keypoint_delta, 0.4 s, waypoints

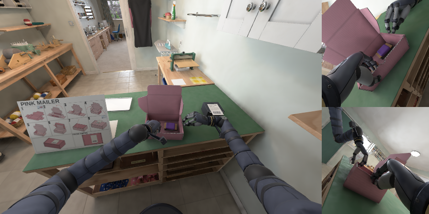R 153 531 431, -81 57 9, -58 -82 2, 0, tips 13 42 124, 22 49 125, 4 57 127, -13 47 122, -28 49 109. L -26 542 369, 6 99 15, -38 16 -91, 22, tips 15 -28 125, 21 -66 126, 4 -66 125, -12 -66 121, -27 -68 109. Base. Head -3 42. Camera 605, 0 67 74, 100 0 0

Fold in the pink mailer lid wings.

R496507500503503496502503497t502503499i499497499m500492497r500500500l500500500 L502467498501501494484497516t500505500i500496500m500496500r500495501l500495500 B500500500
